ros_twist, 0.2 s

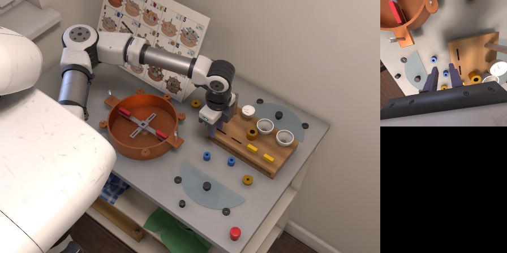R 676 -103 929, 0 1 -100, 100 -2 0, 27. Base. Camera 10 -496 1949, 49 36 -80, 59 -80 1

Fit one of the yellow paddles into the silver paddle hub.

twist: {linear: {x: 0.057, y: -0.218, z: 0.008}, angular: {x: 0.00, y: 0.00, z: 0.00}}
gripper: {position: 0.027}
cmd_vel: {linear: {x: 0.000, y: 0.000}, angular: {z: 0.00}}
